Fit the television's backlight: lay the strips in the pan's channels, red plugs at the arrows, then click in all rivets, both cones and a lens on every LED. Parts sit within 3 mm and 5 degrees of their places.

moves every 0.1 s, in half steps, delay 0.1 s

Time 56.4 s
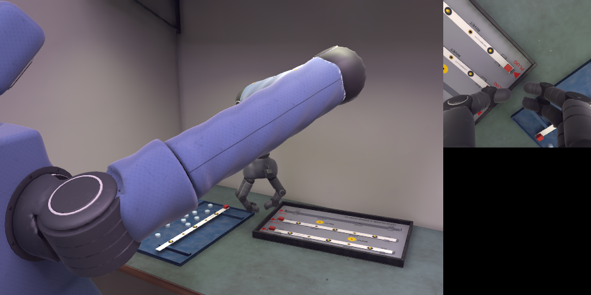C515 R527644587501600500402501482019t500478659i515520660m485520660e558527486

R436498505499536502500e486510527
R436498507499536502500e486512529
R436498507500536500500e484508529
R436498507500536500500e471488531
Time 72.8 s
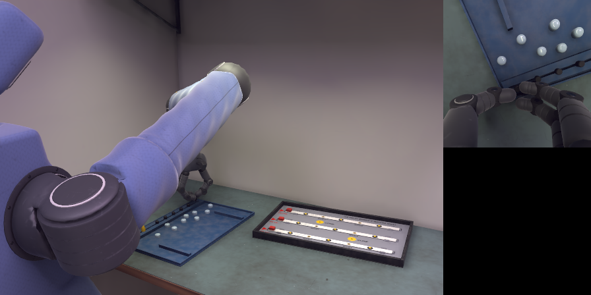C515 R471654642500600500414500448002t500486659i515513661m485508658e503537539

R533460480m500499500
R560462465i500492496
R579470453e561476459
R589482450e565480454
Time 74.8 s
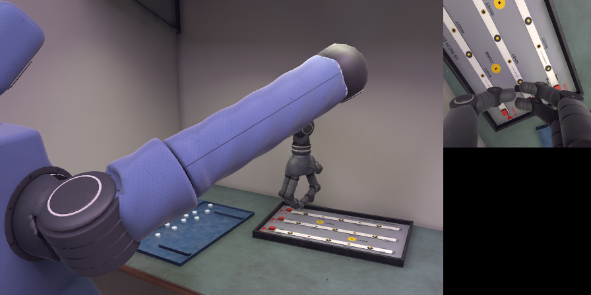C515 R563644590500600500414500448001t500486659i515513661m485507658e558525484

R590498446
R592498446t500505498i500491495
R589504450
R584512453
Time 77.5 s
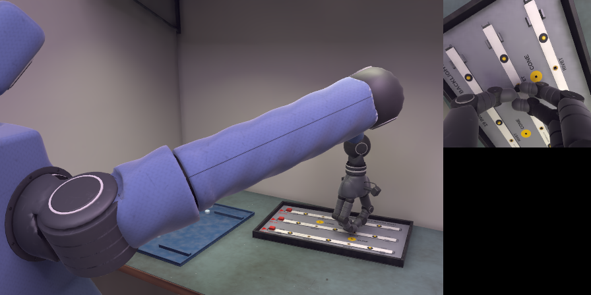C515 R598655571500600500414500448000t500487660i515513660m485501655e570536468

hold
Rt500521485i500477486
Ri500476486m500493496
hold
hold
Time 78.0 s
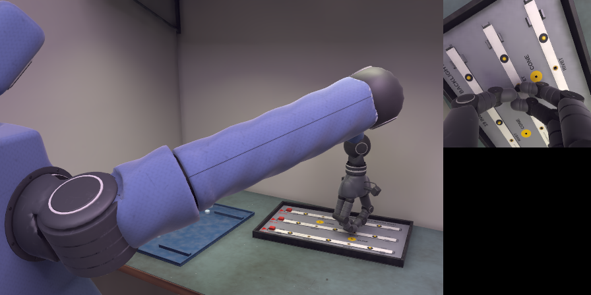C515 R598655571500600500414500448000t500488660i515514661m485500655e570536468

R497502497
R497506497
R497510497
R497512497
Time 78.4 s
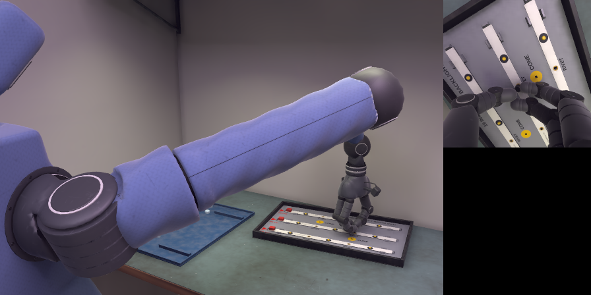C515 R598656571500600500414500448000t500488660i515514661m485499655e570536468

hold
hold
R497504497
R497500497
R497498497
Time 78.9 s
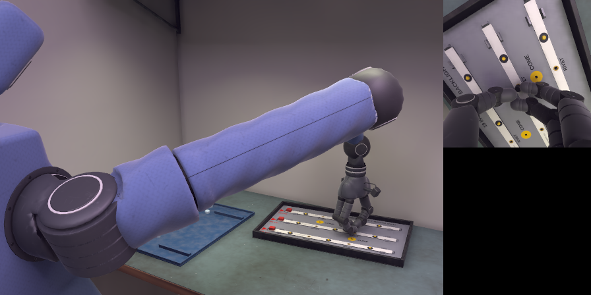C515 R598656571500600500414500448000t500488660i515514661m485499655e570536468

hold
hold
hold
hold
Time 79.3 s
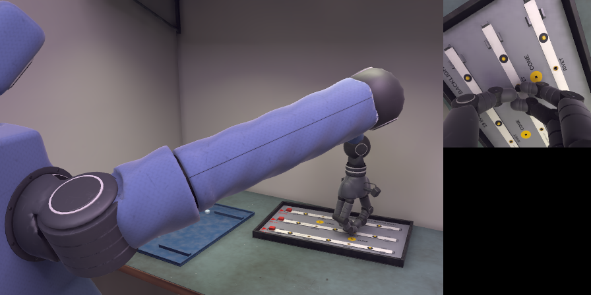C515 R598656570500600500414500448000t500488660i515514661m485499655e570536468

hold
hold
Rt500511493i500487493m500496497
Rt500499500i500499500m500499500
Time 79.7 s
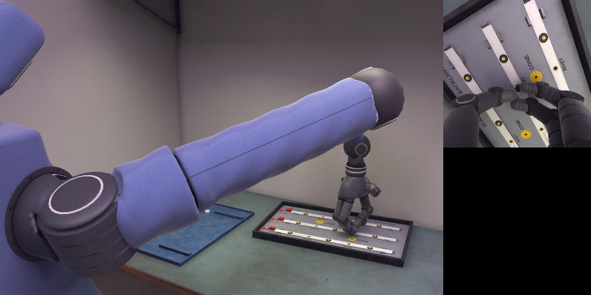C515 R598656570500600500414500448000t500488660i515514662m485499655e570536468

Rt500498500i500501500m500501500
Rt500497500i500503500m500503500
R498498499t500496500i500505500m500504500
Rt500493500i500508500m500513502
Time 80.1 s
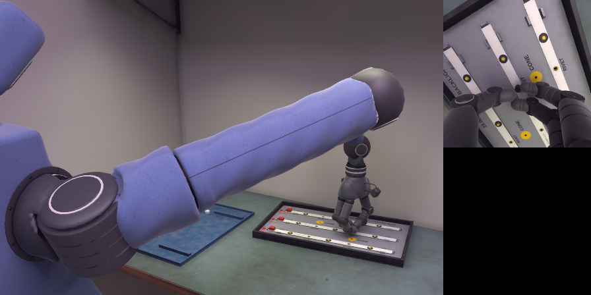C515 R598656570500600500414500448000t500486660i515515662m485501655e570536468

Rt500494499i500504499m500514503
Rt500497499i500501499m500513503
Ri500498499m500508503
hold
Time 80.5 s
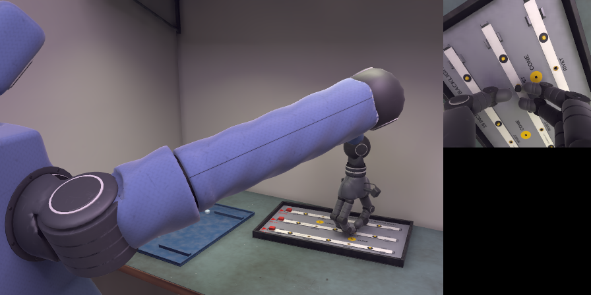C515 R598656570500600500414500448015t500480659i515520661m485515658e570536468

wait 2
Rm500501500
hold
R497490497
R497482497
R492480490
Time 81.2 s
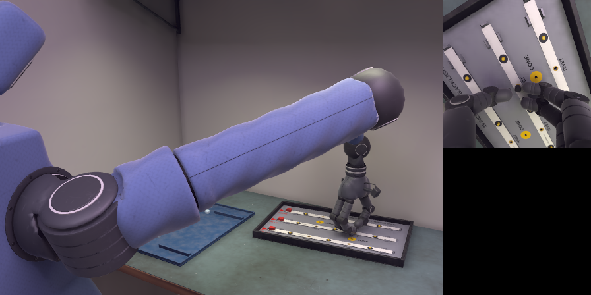C515 R598656570500600500414500448015t500480659i515518661m485518660e570536467

R485488479
R486506477
R492524490
R498534499
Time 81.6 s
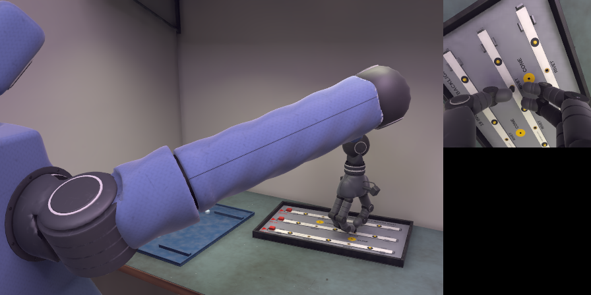C515 R597654567500600500414500449015t500480659i515518661m485518660e572535463

R498536499
R499536498
Rt500496506
hold
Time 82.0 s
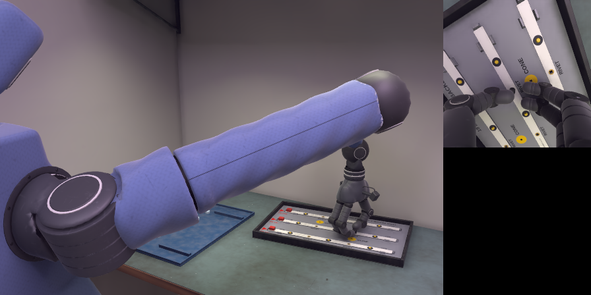C515 R597658568501600501414501449012t500484652i515518661m485518660e572538464

Rt500494509
Rt500493510
R496516493t500492511
R496504493t500491512
R495484495t500490512e493490509
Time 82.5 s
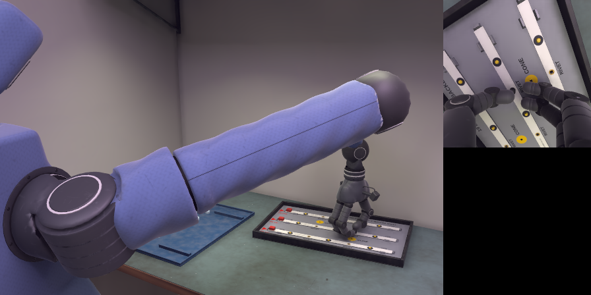C515 R597658568501600501414502449011t500484653i515518661m485518660e572538464

R495462496t500489511
R482448505t500491508
R456446517t500500499
R429458530t500506494
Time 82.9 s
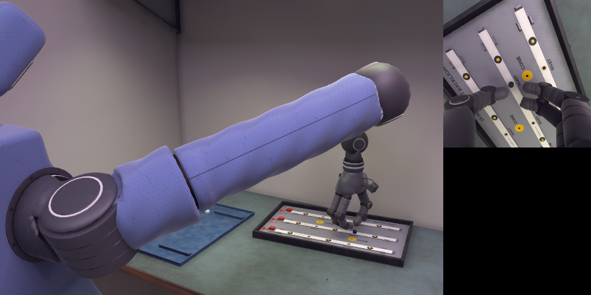C515 R595651568500600501414500448022t500474666i515518661m485518660e571533464

R410474541498498499500t500507493
R402488546e476492549
R402494548499496502500e475496551
R400494547e475500551
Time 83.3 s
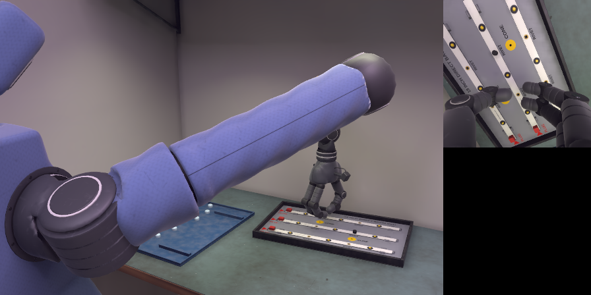C515 R575645578501600500415500447016t500480659i515518661m485518660e567529470

R398496546500496500500e473502553
R397496548500496500500e470502556
R400498547500496500500e468502555
R400498547502496501500e466502557
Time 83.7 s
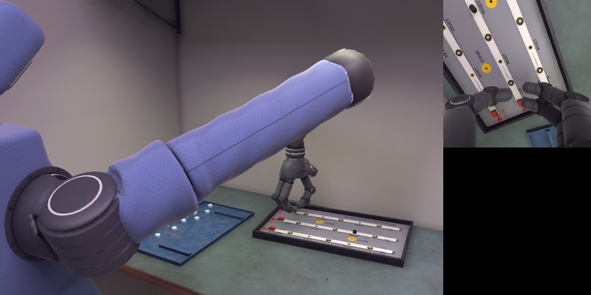C515 R553645589500600500417500445015t500480659i515518661m485518660e561528482

R400496547502496501500
R400496545500496500500
R400498547499494502500
R400498547
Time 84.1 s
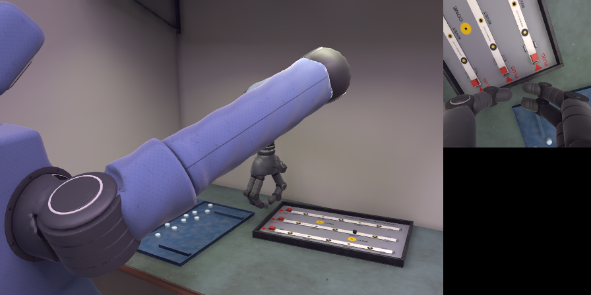C515 R531645600501600500418500442015t500480659i515518661m485518660e552527494

R400496547502496501500e450504561
R400496545500496500500e446502560
R398496546500496500500e444506561
R400498547502496501500e442508561
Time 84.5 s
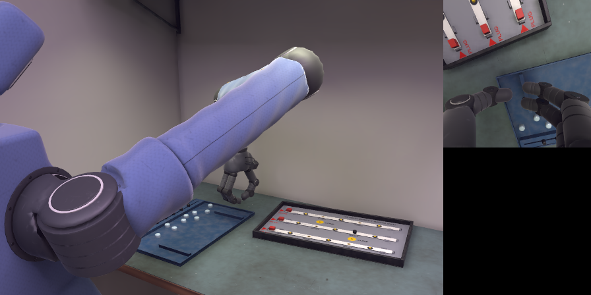C515 R510645610500600499420500440015t500480659i515518661m485518660e541528508

R400498547502496501500
R400498547500496500500
R400498547500496500500
R400500547
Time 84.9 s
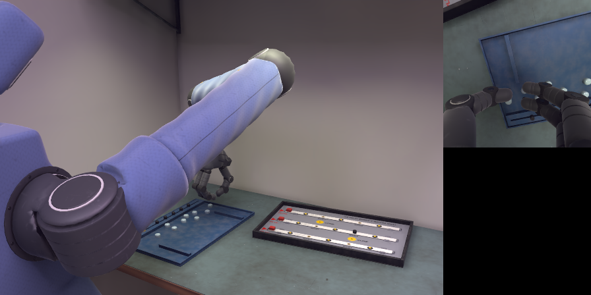C515 R491645620500600499422500437015t500480659i515518661m485518660e528529521

R402502546502498501500e425514554
R415512539
R434522529
R458528517
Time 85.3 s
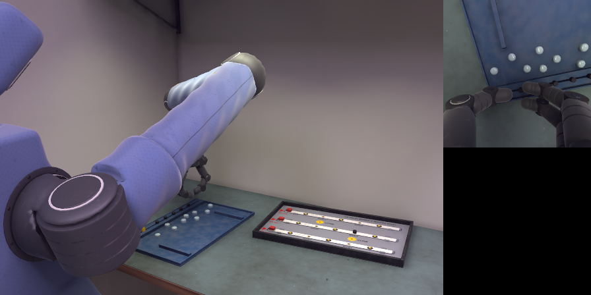C515 R468648631500600499423500436015t500480659i515518661m485518660e512531532

R481528507
R496520501
hold
hold
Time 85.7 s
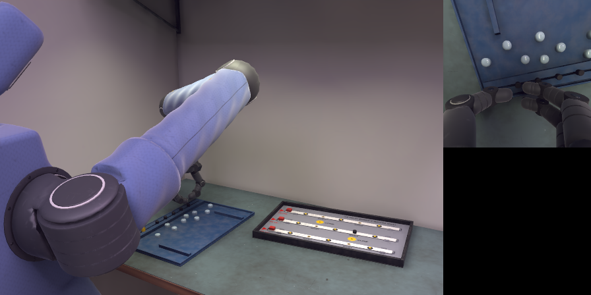C515 R465653633500600500423500436015t500480659i515518661m485518660e508536536

hold
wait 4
R497504497
R497510495
R499514498
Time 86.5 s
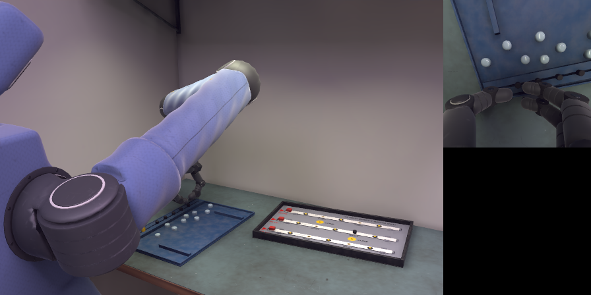C515 R465654633500600500423500436015t500480659i515518661m485518660e509536536

R498514499
R496508499
hold
hold
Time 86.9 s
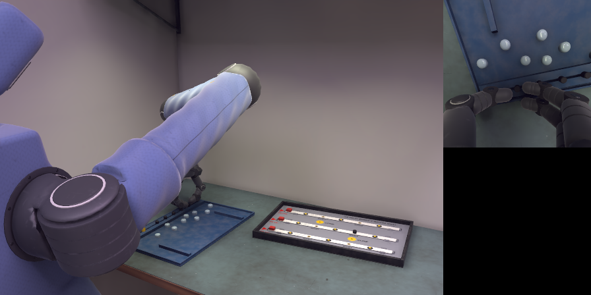C515 R465657633500600500423500436015t500480659i515518660m485518660e509538536

hold
hold
hold
hold
hold
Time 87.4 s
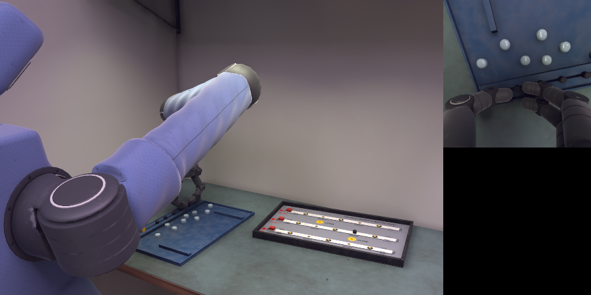C515 R465657633500600500423500436015t500480659i515518660m485518660e509538536

hold
Rt500504500i500495500m500495500
hold
Rt500504500i500495500
Rt500504499i500495499m500495500
R498498499t500504499i500495499m500495500
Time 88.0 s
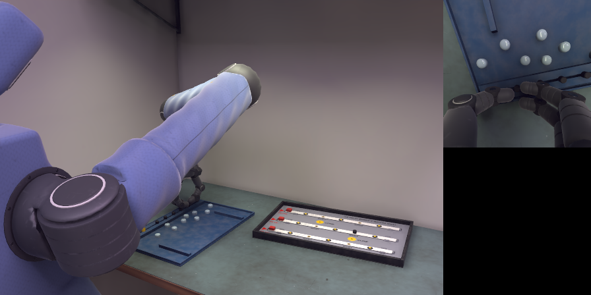C515 R465657633500600500423500436007t500484659i515514660m485514660e509538536

Rt500504500i500495500m500495500
Rt500499500i500499500m500498500
Rt500501498i500498498m500500499
Rt500502497i500497497m500500499
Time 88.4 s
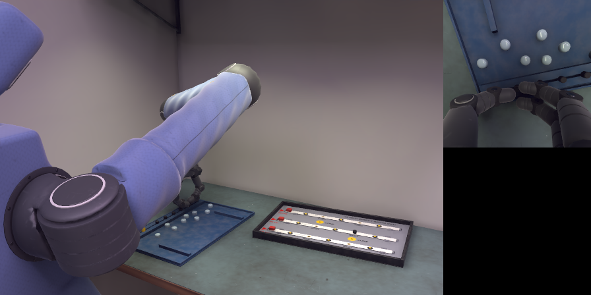C515 R465656633500600500423500436002t500486660i515512661m485509660e509538536

hold
Rt500504499i500496499m500499500
hold
R498494499
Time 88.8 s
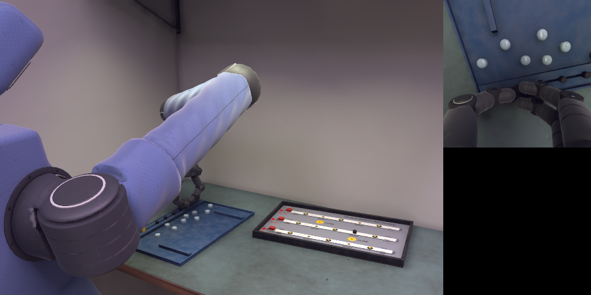C515 R465657633500600500423500436003t500485658i515512660m485509659e509538536

R498492499i500496498
R499490498
R499490498
R496492499
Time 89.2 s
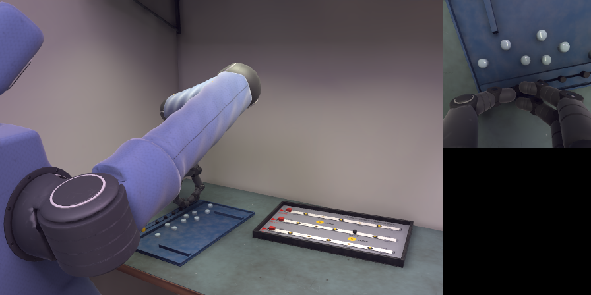C515 R465656633500600500423500436002t500486659i515513661m485508659e509537536

hold
R498496499
hold
hold
